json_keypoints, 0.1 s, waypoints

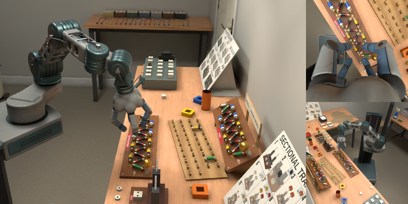R 238 -400 157, 25 3 -97, -58 -79 -17, 49, tips 0 -34 158, 34 0 158, 0 34 158, -34 0 158. Base. Camera -587 -1161 794, 70 57 -44, 64 -77 1
{"arm": {"points": [207.8, -403.2, 273.1, 257.9, -372.2, 162.9, 217.4, -427.3, 150.9], "thumb": [0.0, -34.4, 157.6], "index": [33.9, 0.0, 157.5], "middle": [0.0, 34.0, 157.7], "ring": [-33.9, 0.0, 157.6]}, "base": [0.0, 0.0, 0.000]}

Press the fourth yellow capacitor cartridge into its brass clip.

{"arm": {"points": [243.8, -396.9, 301.0, 292.3, -392.8, 185.9, 235.2, -432.4, 181.5], "thumb": [0.0, -34.2, 157.5], "index": [34.0, 0.0, 157.7], "middle": [0.0, 33.9, 157.8], "ring": [-34.2, 0.0, 157.8]}, "base": [0.3, 0.0, 0.000]}
